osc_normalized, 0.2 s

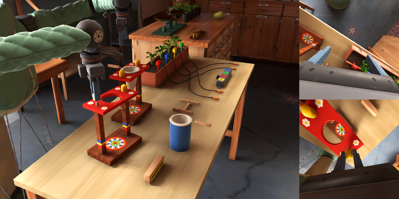R 598 -316 267, 0 0 -100, 50 -87 0, 22. L 578 323 281, 0 0 -100, 0 100 0, 110. Base. Camera 872 -1168 697, -9 88 -46, 99 10 -1

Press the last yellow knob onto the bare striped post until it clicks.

[0.000, -0.004, -0.015, 0.000, 0.000, 0.000, 1.00, 0.000, -0.006, 0.002, 0.000, 0.000, 0.000, -1.00, 0.000, 0.000, 0.000]
